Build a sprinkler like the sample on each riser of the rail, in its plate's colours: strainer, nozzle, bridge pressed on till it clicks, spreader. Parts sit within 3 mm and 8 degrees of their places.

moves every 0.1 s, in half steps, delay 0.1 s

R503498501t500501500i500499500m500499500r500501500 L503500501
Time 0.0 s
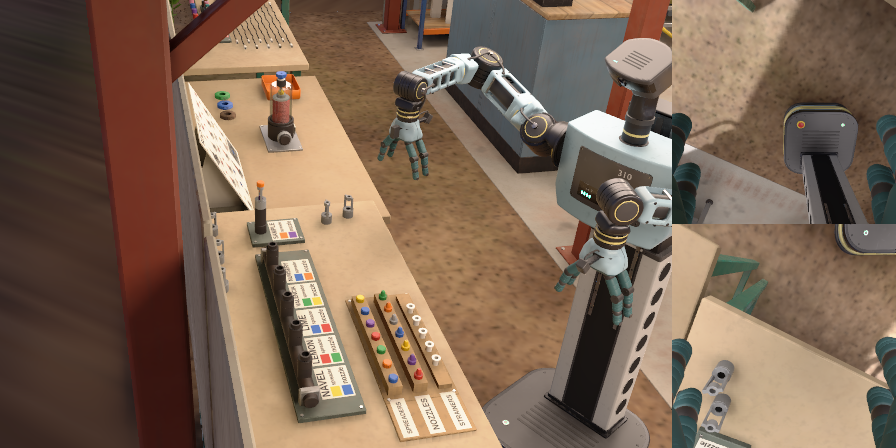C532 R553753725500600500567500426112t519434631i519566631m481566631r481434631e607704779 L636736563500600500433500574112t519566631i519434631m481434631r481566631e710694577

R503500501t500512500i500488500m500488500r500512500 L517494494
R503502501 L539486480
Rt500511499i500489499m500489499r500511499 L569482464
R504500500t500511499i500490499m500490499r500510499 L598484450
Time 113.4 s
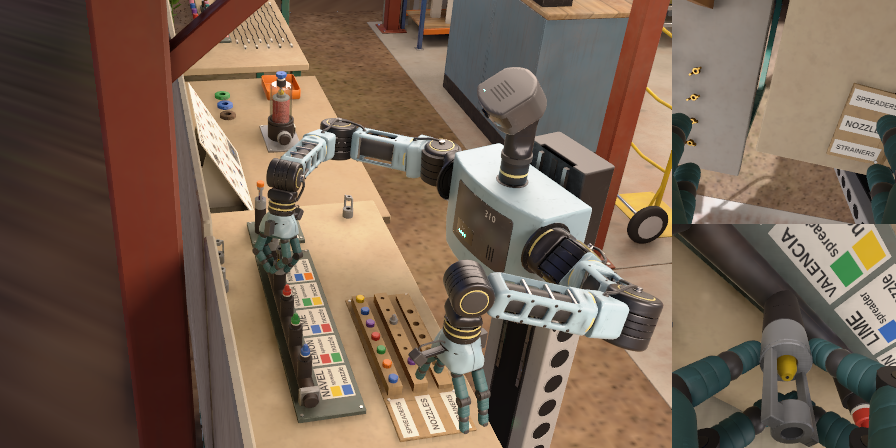C532 R475769624492597476588495452025t518481628i519522630m481507626r481494626e509727707 L558736492500600500454500589112t519566631i519434631m481434631r481566631e629704509

Rt501492501i500506500m500513502r500487502
R505496504t500490502i500507501m500516504r500484504
R511472517503500505500t500495502i500504501m500516504r500484504
R519444533505500509500m500511503r500489503
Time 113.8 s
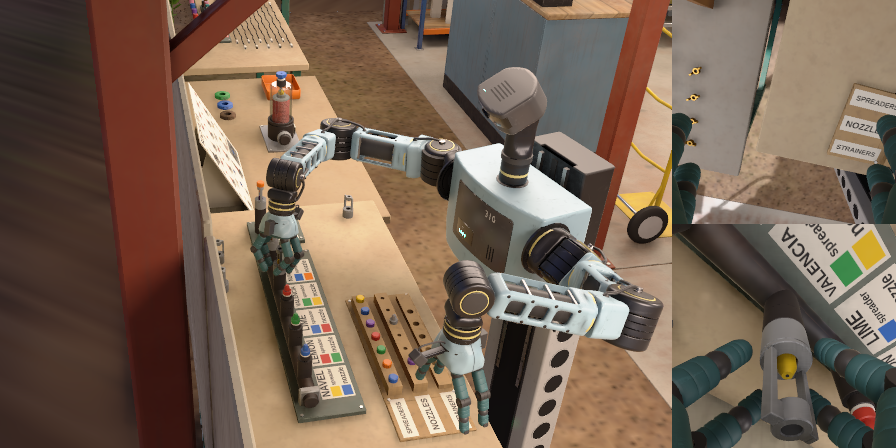C532 R475769624492597477588495452040t518471630i519528631m481519629r481482629e509727707 L558736492500600500454500589112t519566631i519434631m481434631r481566631e629704509

R529418552504496507500r500493502
R537408571502492504500m500504501r500496501
R541420593501484502500
R544442612498478501500r500498500
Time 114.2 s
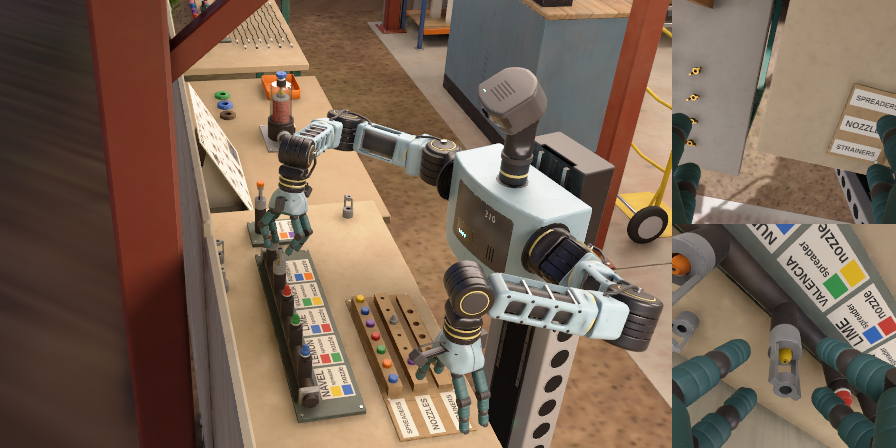C532 R480756632489597478589500455041t518472631i519528631m481527631r481473631e512724712 L558736492500600500454500589112t519566631i519434631m481434631r481566631e629704509

R547468626498474501500
R546486634497472499500
R547500635497468499500
R547506635497466499500
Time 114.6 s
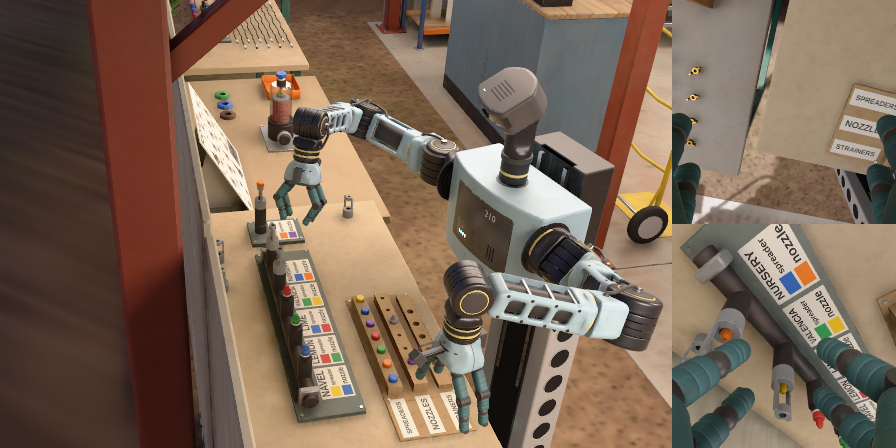C532 R488750653491596475595501468040t518472631i519528631m481528631r481472631e525723729 L558736492500600500454500589112t519566631i519434631m481434631r481566631e629704509

R545512635497466499500
R545516635497464499500e623510560
R545520635497464499500e620514546
R545524635497464499500e615518535
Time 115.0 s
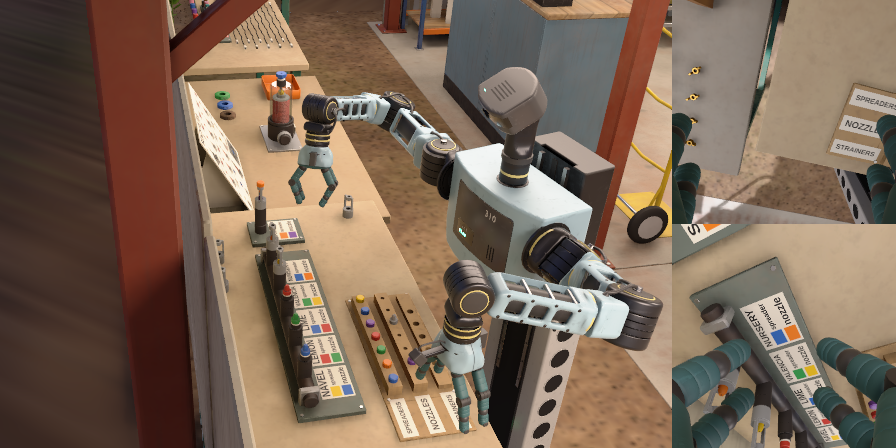C532 R495752676496596471599500488040t518472631i519528631m481528631r481471631e546723742 L558736492500600500454500589112t519566631i519434631m481434631r481566631e629704509

R545526635497464499500e609514523
R544528633497464499500e601514513
R545528632497466499500e589514506
R545530632497468499500e577502501
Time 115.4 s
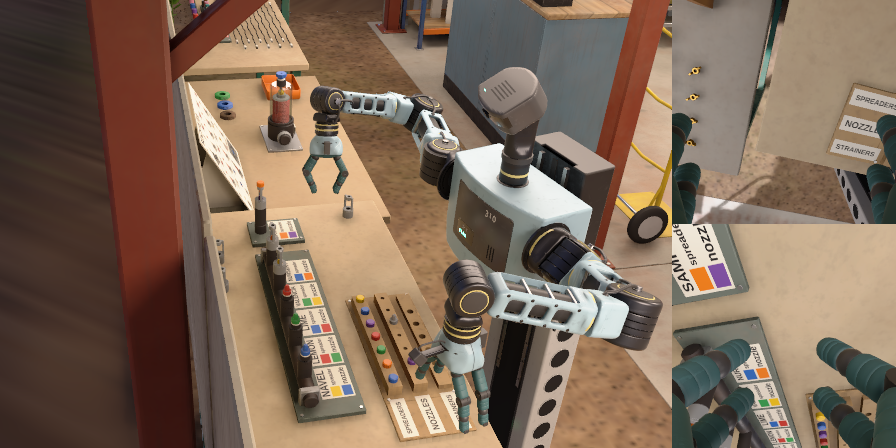C532 R503757698502595469600501509040t518472631i519528631m481528631r481471631e565726747 L558736492500600500454500589112t519566631i519434631m481434631r481566631e629704509

R545534630497468499500e572488499
R546538629499470498500e567470495
R547544622499472498500e555474494
R548552610499476498500e544484493
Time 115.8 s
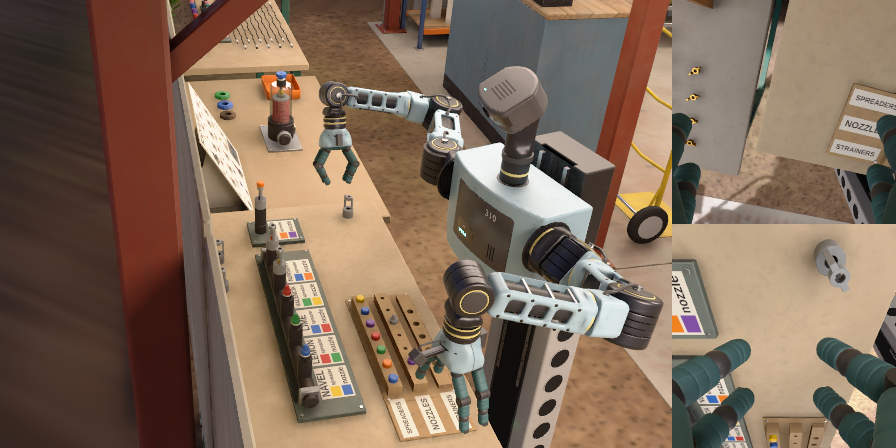C532 R510762720508594467596500526040t518472631i519528631m481528631r481471631e579726747 L558736492500600500454500589112t519566631i519434631m481434631r481566631e629703509

R540560574500482500500
R530560536502488499500
R516542510
hold
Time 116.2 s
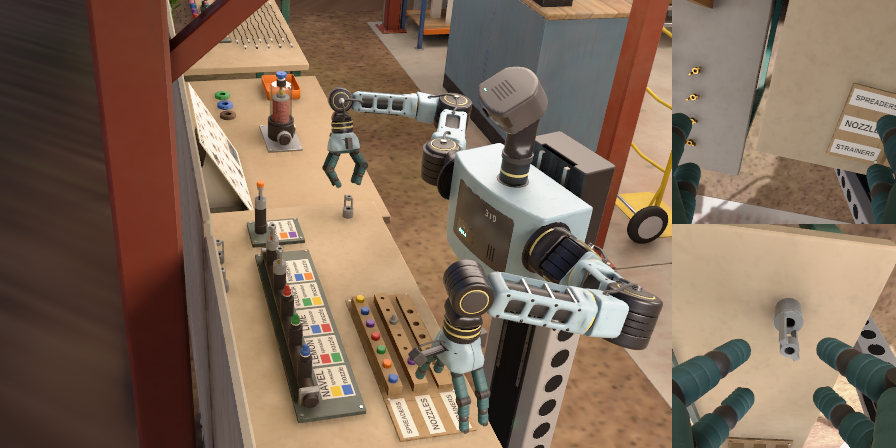C532 R516772731512594468593500536040t518472631i519528631m481528631r481471631e586724746 L558736492500600500454500589112t519566631i519434631m481434631r481566631e629704509

hold
R503500501
hold
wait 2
R502500499
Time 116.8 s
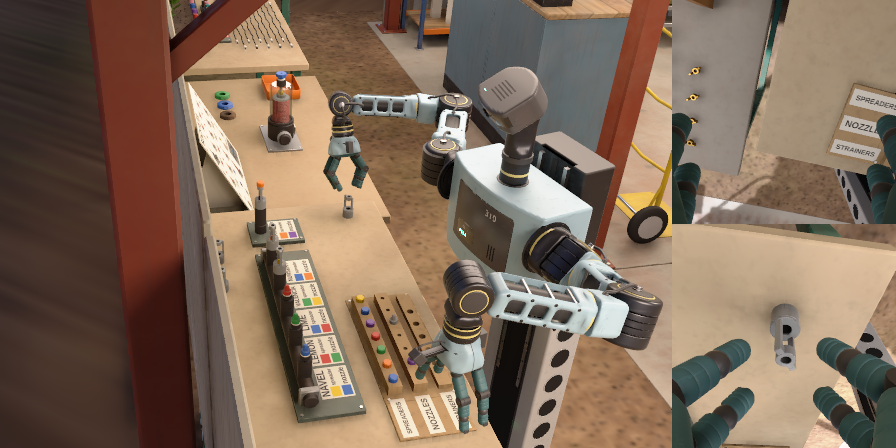C532 R517774731513594468593500536040t518472631i519528631m481528631r481471631e586724746 L558736492500600500454500589112t519566631i519434631m481434631r481566631e629703509

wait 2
R508516489
R513532477
R519550468
R518558466e517512498
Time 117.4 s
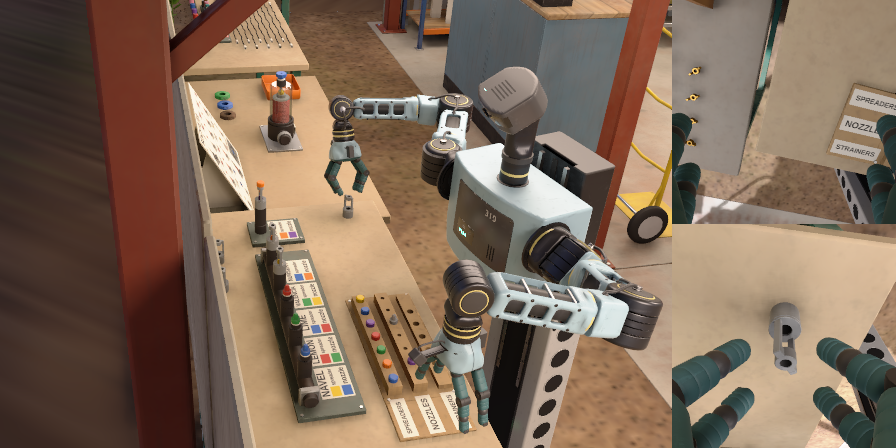C532 R518777729513594469593499536040t518472631i519528631m481528631r481471631e587724745 L558736492500600500454500589112t519566631i519434631m481434631r481566631e629703509

R517558471
R512552480
R508546489
R503538496
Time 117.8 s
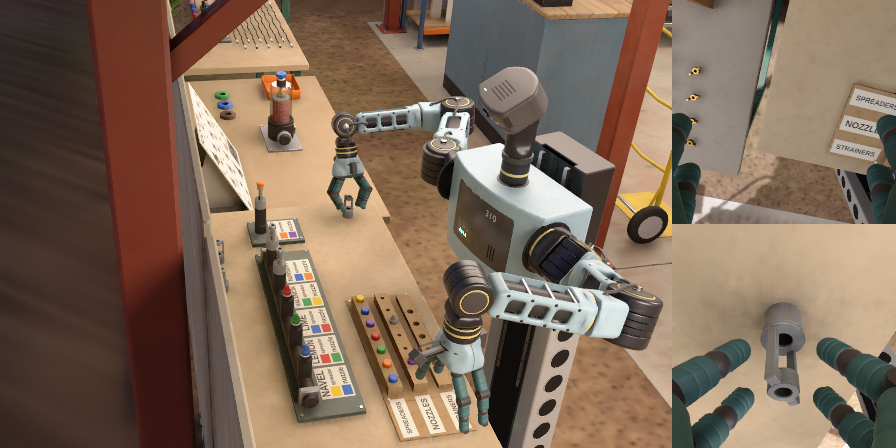C532 R520787724513594468593499537040t518472631i519528631m481528631r481471631e589726745 L558736492500600500454500589112t519566631i519434631m481434631r481566631e629703509

R502524499
hold
hold
R503500501t500505500i500494500m500494500r500506500
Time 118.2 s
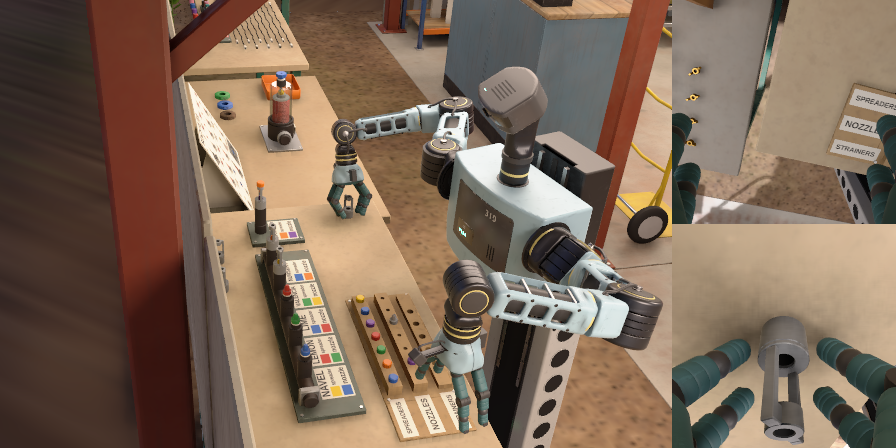C532 R520791724513594468593499537040t518472631i519528631m481528631r481471631e588726745 L558736492500600500454500589112t519566631i519434631m481434631r481566631e629703509

Rt500504501i500497500m500497500r500503500
Rt500511497i500481494m500481495r500519495
Rt500504500i500495500m500496500r500504500
Ri500500501m500497501r500503501
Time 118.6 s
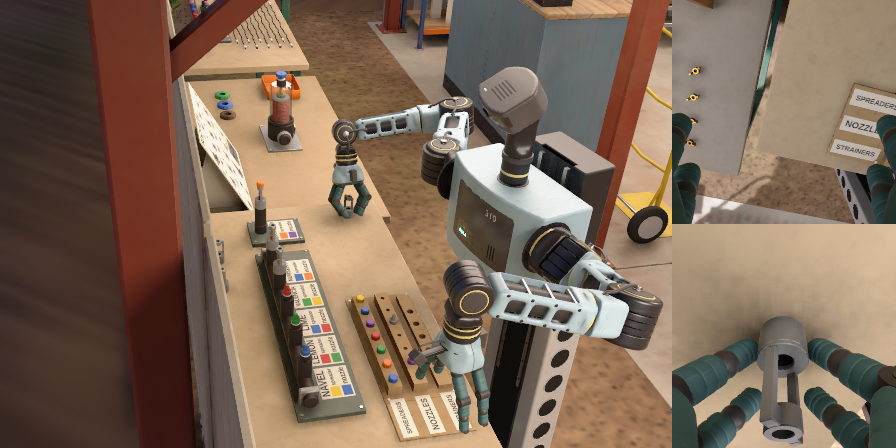C532 R520791724513594468593500537026t518478630i519520630m481518629r481482629e588726745 L558736492500600500454500589112t519566631i519434631m481434631r481566631e629703509

Rt500505499i500491498m500494499r500506499
Rt500523490i500465481m500468482r500532483
Rt500536478i500450459m500453460r500547461
R502496499t500538474i500449452m500460459r500540460
